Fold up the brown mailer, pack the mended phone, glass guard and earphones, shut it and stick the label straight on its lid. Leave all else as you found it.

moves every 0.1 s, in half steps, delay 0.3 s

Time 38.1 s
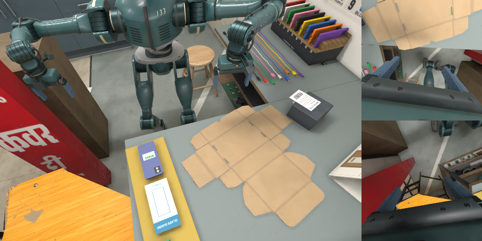C555 R363643386500600499600500508110e326603450 L541639387500600500400500493110e585595447

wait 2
L500502494498504500500
L500504488492508498500
L498506480488512496500
L499508472484518494500
L497510462478526492500
L497508454474532489500e498496498
L495506446470538487500e498494498
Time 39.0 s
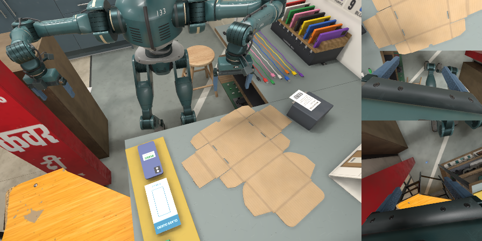C555 R363643386500600499600500508110e326603450 L541640383502600492400502501110e585596446

L489502440466544483500e498498496
L485500436462550479500e498498496
L477492434460558475500e498498496
L467484433457566469500e498500496
L457480435455572463500e498500496
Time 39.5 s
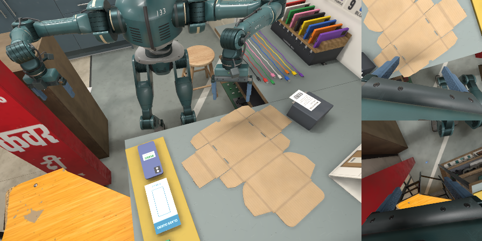C555 R363643386500600499600500508110e326603450 L539642368507592462408521535110e584595445

L443472439451580457500e498500496
L427466451449586453500e498500496
L411462464445590449500e498500496
L398458480441592447500e498500496
L392456500439590449500e500502500
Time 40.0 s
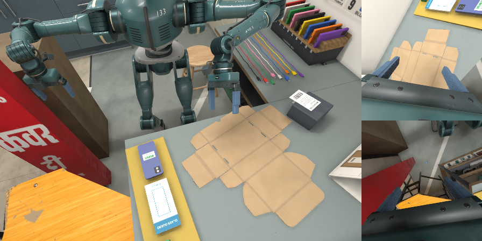C555 R363643386500600500600500508110e326604450 L526635352495567426462567563110e583595443

L402456516443580463500e506508508
L419454528448568481500e510512516
L443450533458556497500e514512524
L465450537470548509500e517514532
L481450542478544516500e519514538
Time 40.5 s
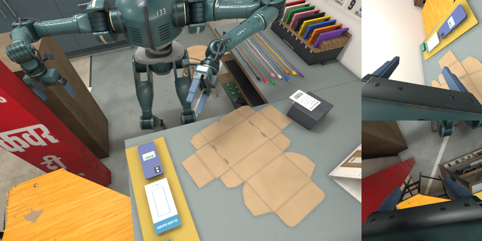C555 R363643386500600499600500508110e326603450 L500624353453532418529594520110e584596444

L489454550478544514500e515512536
L487462560474548503500e511510530
L481476570468554487500e508508520
L476492578459560471500
L478514580451562457500
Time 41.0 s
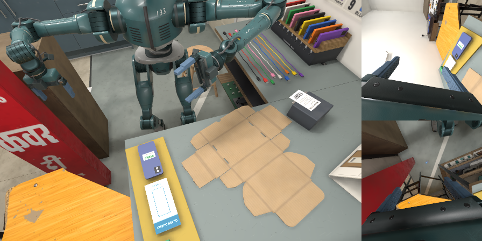C555 R363644386500600500600500508110e326604450 L494612365420509441522596485110e588599453

L487534574449560447500e496488494
L501552564451558441500e494490488
L519562552455556437500e494486488
L537568541461552437500e492486486
L553570529467548437500e494488488
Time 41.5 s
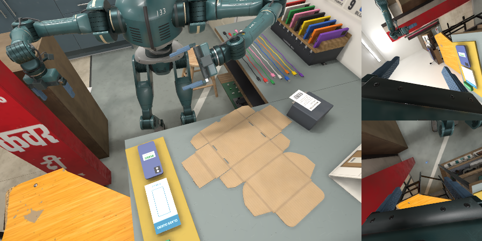C555 R363644386500600500600500508110e326603450 L490617385406530483533566433110e588597454

L568564517471542437500e494488490
L578556508477536440500e494488490
L584548502481532442500e494488492
L586536496485526444500e494488492
L586524492489522446500e494486492
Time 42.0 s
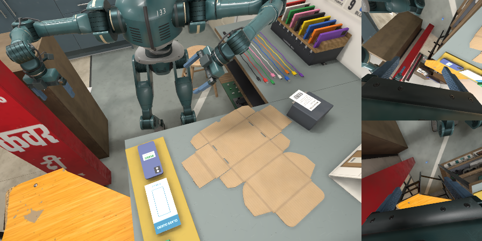C555 R363643386500600499600500508110e326603450 L506634392434575502525524406110e587594451

L580514490491518452500e494492490
L576508489493514456500
L568502489495512462500
L558496491497508468500
L548494493499506472500
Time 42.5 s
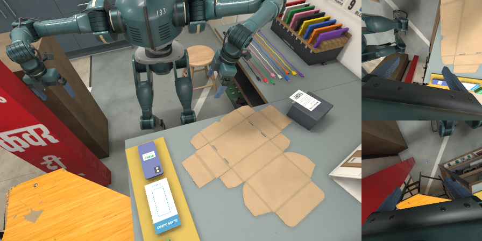C555 R363644386500600499600500508110e326603450 L528640389475597502512505401110e585592449

L540494495498504478500
L528496497498502484500
L518496498498500490500
L508498498500500494500
hold
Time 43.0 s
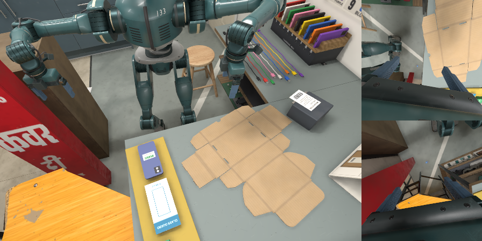C555 R363643386500600499600500508110e326603450 L541639387498600500508500400110e585590449

hold
hold
R500500500500502500500
R500500500500506500500
R500500500500514500500
R500500500500526500500
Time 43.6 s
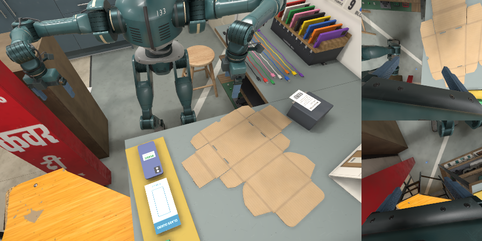C555 R363643386500600499600500507110e326603450 L542639387500600500508500400110e584589448

R500500500500536500500
R500500500500544500500
R500500500500552500500
R500500500500558500500
R500500500500564500500
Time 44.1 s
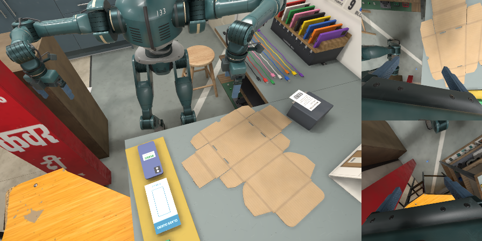C555 R363643386500600499598500481110e326604450 L542639387500600500508500400110e584589448

R500500500500568500500
R500500500500568500500
R500500500502568500500
R500500500502566500500
R500500500500562500500
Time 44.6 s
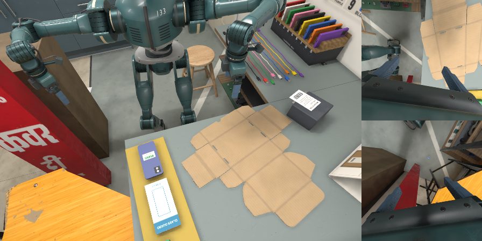C555 R363643386500600500571500430110e326604450 L542639387500600500508500400110e584589448

R500500500500556502500
R500500500500550502500
R500500500500540500500
R500500500500530500500
R500500500500520500500
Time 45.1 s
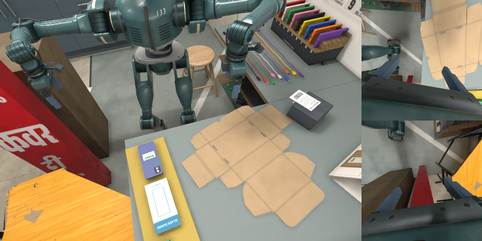C555 R363643386499600501524501403110e326604450 L542639387500600500508500400110e584589448

R500500500500510500500
hold
hold
B502501502
B507506508
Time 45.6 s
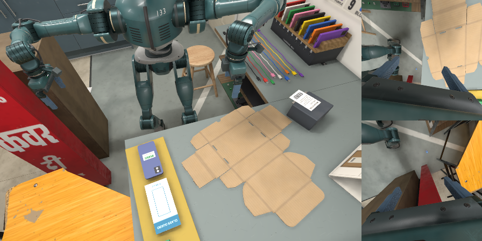C555 R363643386499600501508501400110e326604450 L542639387500600500508500400110e584589448

B515514517
B523522527
B529527535
B533532541
B536534544
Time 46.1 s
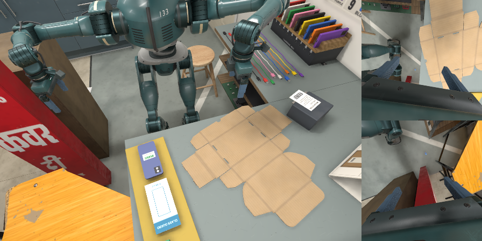C555 R373644377500600500512500401110e333604438 L552639386501600500512500401110e592589449

B537535544
B536534542
B532530538
B527525533
B520518524
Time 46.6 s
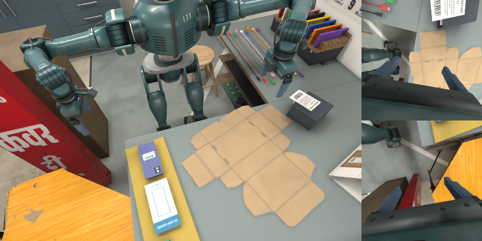C555 R412644348499600501528501404110e362604403 L586639385500600500528500404110e616589454

B512511514
hold
hold
hold
hold
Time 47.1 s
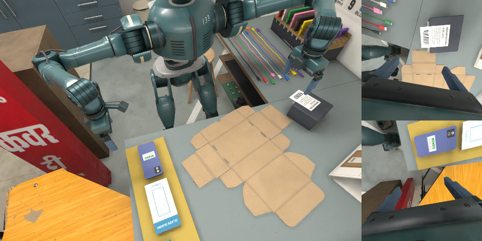C555 R432643337499600501535501406110e378604387 L603639387500600500535500406110e627589458

hold
hold
R536508489496498498490 L480512506500496500486
R572518475492496496478 L462526511500494500472
R593522470490494496500 L454532513500492500500
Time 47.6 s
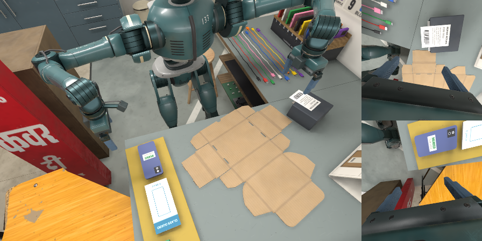C555 R431644337499600500535501406110e378604388 L602639387500600500535500406110e627589458

R597522468488494494477 L454532513500492500472
R597522468488492494500 L454532513500492502500
R599522466488492494483 L456534513500492502476
R599522466488494492500e559484447 L460536509500492500500
R597522468488494492486 L464538507500492500480
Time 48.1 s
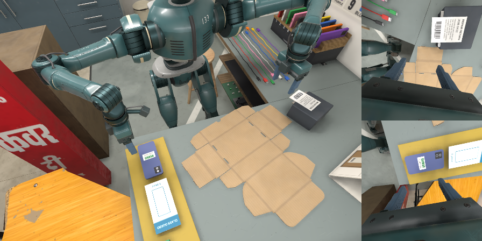C555 R454649330504600492540491409077e388600374 L591647391500600500541500409069e627591456

R597520468488494494500 L468540505500494500500
R599522468488494494486 L472544503500494502481
R599522466488494494500 L478548500500492502500
R597522468488494494486 L482552498500492500481e498508480
R599522468488492494500 L486554496500492500500e496506478
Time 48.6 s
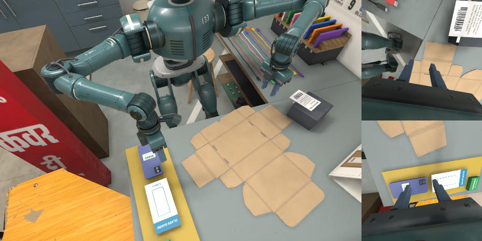C555 R480655321510598482544480413046e405598361 L582657392500600500547500412032e627592452

R597522468488494492486 L488554494500492500482
R597520466488494492500e578506476 L490554494500492500500
R595522466488494494486 L492550494498494500500
R591532470488492494500 L496530496
R579542474488492494489 L498510498
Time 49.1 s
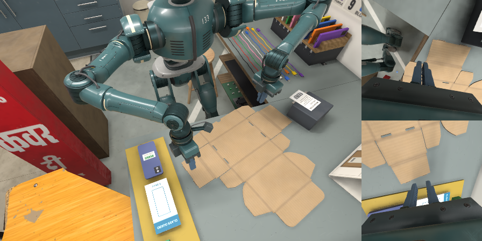C555 R506661312517595473547469418020e426600352 L578672391500600501554500416000e625595445

R548552483488494494500 L498500500
R518556492490496496500
R502536496494498496500
R500514498
hold
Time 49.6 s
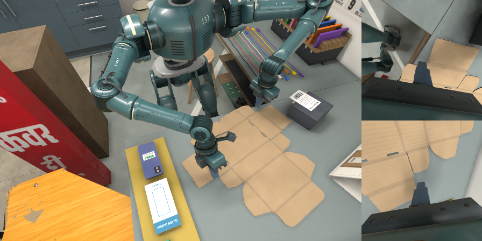C555 R522672307523591466550459424000e440606349 L577676391500600500555500417000e625597443

R498500500
hold
hold
hold
R498500500
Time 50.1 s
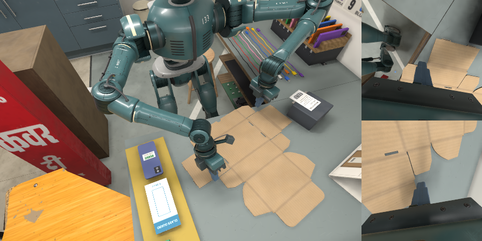C555 R522674307524591465550458425000e439607349 L577676391500600500555500417000e625597443

hold
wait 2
R506520496 L502520500
R512538494 L502538500500498500500
R510542496 L500540500
R504528498 L500528502
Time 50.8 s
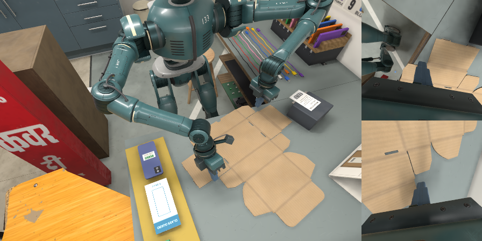C555 R522675306524590465550457425000e440608349 L577677391500600500555499417000e625598443

R500514500 L500514502
hold
hold
R484504506500508502500 L506506484502508500500
R466500511500516502500 L513502466502516500500
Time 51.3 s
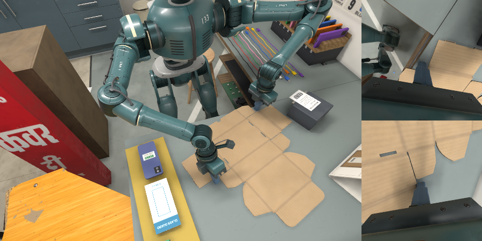C555 R524681306524590464550457425000e442611349 L577682391500600499556499417000e625600442

R456498515502522500500 L523502448500522500500
R458500517502526500500 L527502445500526500500
R464500519500528500500 L533502445498528500500e489498474
R468504519502528502500 L535502447500528500500
R474502517502526502500 L535502451500526500500
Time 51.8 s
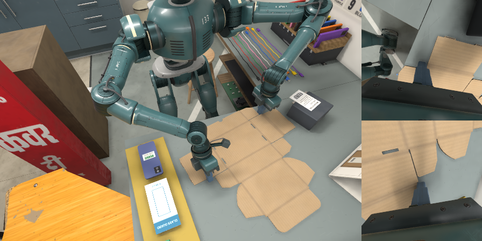C555 R516680309519590461538457418000e436610349 L581682382500600500543500410000e624600438

R480502516500522500500 L529502457500522500500
R490502514500516500500 L525502470500516500500
R496502510500510500500 L516502480500510500500
R500504506502504502500 L510502490500504500500
hold
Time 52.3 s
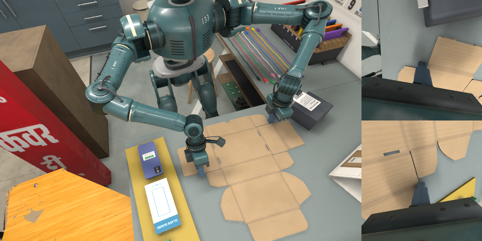C555 R510680313510590458520457412000e433609350 L589682370500600500522500403000e621601432

hold
hold
R512480496504498496510 L498476506498500500510
R526460495508496492520e506478500 L490452514498498500516e504490512
R544464509514496486500 L458456515496498500500e498476504
R555488529520494482525 L426480509494500498520e486476480
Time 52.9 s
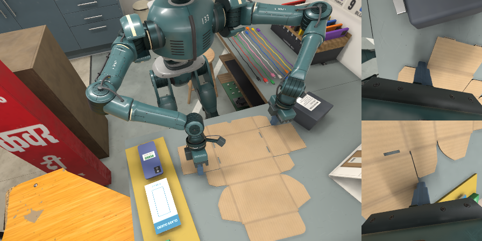C555 R510680314509591459518458411000e433609350 L590681369500600500520500402000e622600433

R561500537524494478500 L408494504492500498500e479486464
R563500539524494476521 L406498502492500500517e477492460
R565500541522494476500 L406498502492500500500e471490453
R563500539522494478520 L410502502494500500512
R561500541522494478500 L422514502494500500500
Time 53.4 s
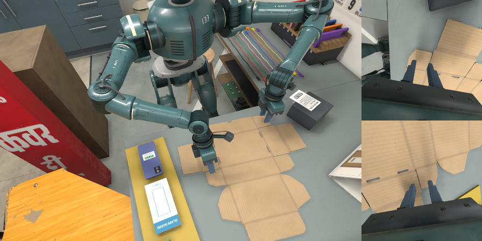C555 R523675319524594475517470406039e437609349 L574674372501600495521495402033e618596428

R563498541522494478521 L440530503496500500500
R563498539524494478500 L466536501498500500500
R561500539524494478518 L488536500
R557510537520494478500 L500522500
R551522535518496480500
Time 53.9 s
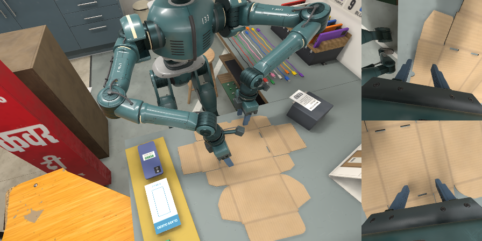C555 R540674330544590496518487402077e443616349 L555678373502599490521490403050e611597417

R532536521512498488500
R510538506
R500524500
R498516500
hold
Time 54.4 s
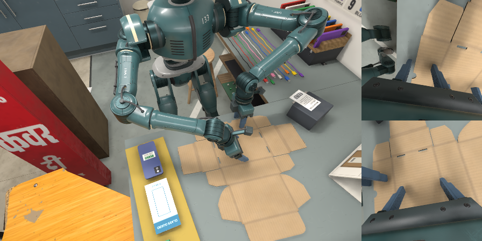C555 R552680338556582512521500402090e448625351 L554681373502600490521490403050e611598417

hold
L504506490
L506504482
R498520504 L508502476
R498524506 L506502476
hold
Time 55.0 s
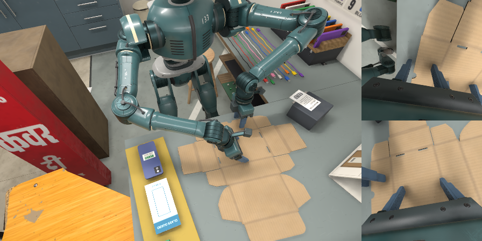C555 R552680338557581512521500402090e448625351 L554681372502600491521491403050e610598416

L504502486
L504500486
L504496486
L504488486
L504480484
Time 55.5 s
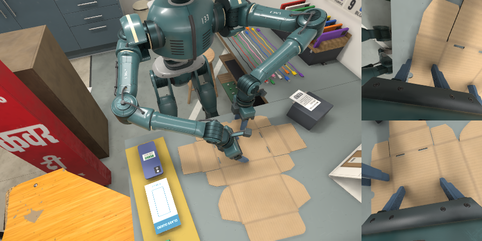C555 R552680338558581512521499402090e448626351 L555681370502600492520492402051e610599416

L504474484
L504470482
L504470478
L504476482496500500500
L500500514e502490506
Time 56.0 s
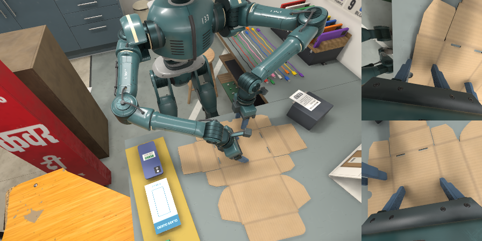C555 R552680338558581511520499402090e448626351 L555677369502600491520491402050e610597416

L495520536
L495538530
L498544512
L500530498
L502510490
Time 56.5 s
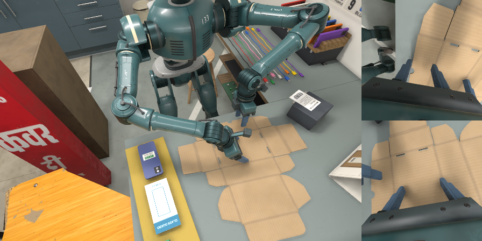C555 R552680338558581511520499402090e448626351 L555678372502599489520489403050e611596417

R498524508 L504504482
L507502474
L504494480
L502484490498500500495
L502474490
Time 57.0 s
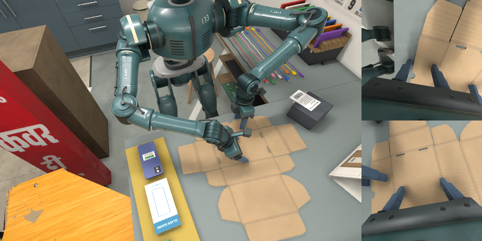C555 R552680338558581511520499402090e448626351 L555681370502600491520490403050e610598416

L504466486496500500494
L504464484
L502468488498500500494
L502472486
L506476480500500500494
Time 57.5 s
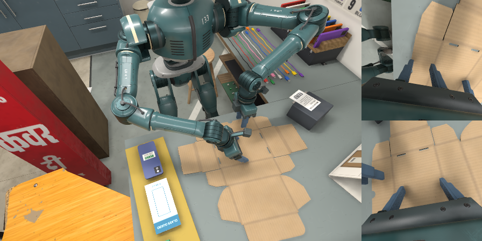C555 R552680338558581511520499402089e447626351 L555674368502599490520490403042e610595417

L506482476
R498524506 L507486474500500500494
R498520504 L504494476
R498518502 L504502482500500500494
R498516500 L502506492498500500500
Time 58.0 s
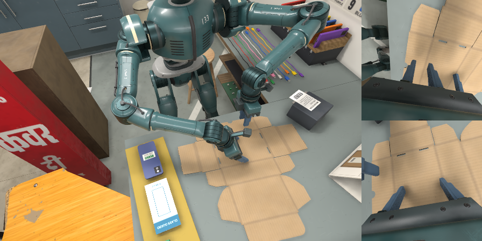C555 R552680338558581511520499402089e448626351 L556668363502599489520489403024e609593417

L500506498496500500494
hold
L500502500500500500496
hold
L502502500500500500497
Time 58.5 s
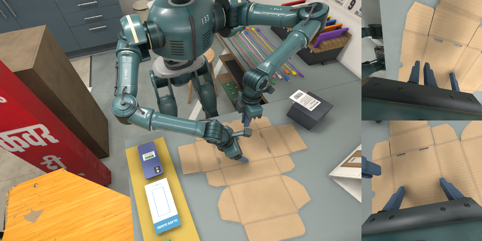C555 R552680338557581511520500402089e448626351 L557669362502599488520488403012e609594416

hold
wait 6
L500502496
hold
L500502498
hold
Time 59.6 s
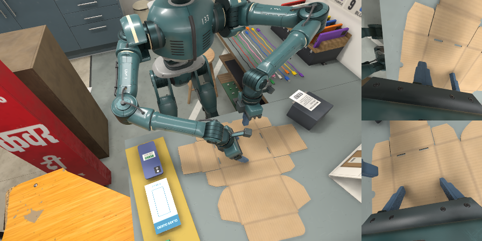C555 R552680338557581511520500402089e448626351 L557669362502599488520487403000e609594416

hold
L498498512502500500515e502492504
L498496524502500500529e504488508
L495494528
L495494526502500500534
L495498526
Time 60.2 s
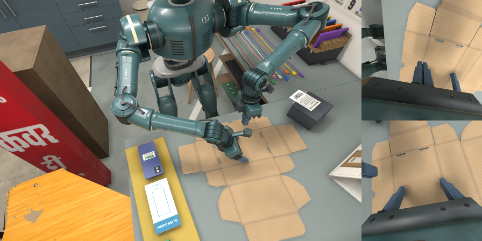C555 R552680338557581511520500402090e448625351 L556669364503599488520488403010e609592417

L495510526502502502522
L498538522
L498562514
L500564506
L500550502
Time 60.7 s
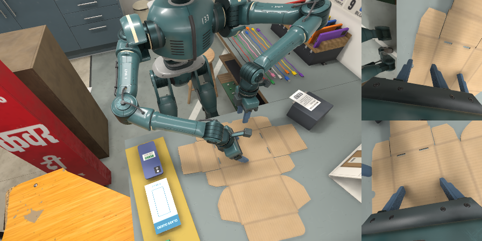C555 R552680338557581511520500402090e448625351 L555671371502599489519489402050e611593419

L500528500
hold
hold
L502504488
R498516502 L504504480
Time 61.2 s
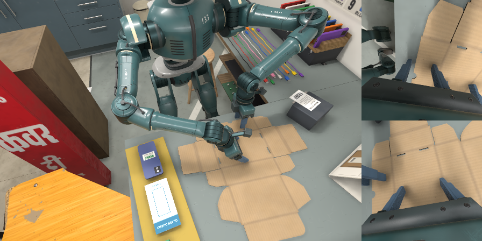C555 R552680338557581511520500402090e448625351 L555681372502599490519490402050e611598417

R498520504 L507504470
R498524506 L507504470e492496492
R498524508 L504504478
hold
L504500480
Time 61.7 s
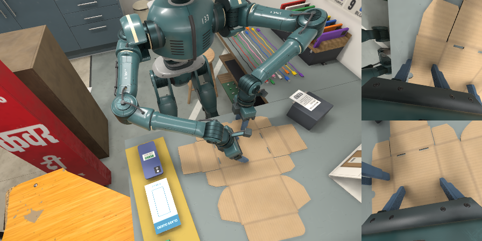C555 R552680338558581511520499402090e448626351 L555681370502600492519492402052e610598416

L504496480
L504490480
L502482482
L502474482
L502470480
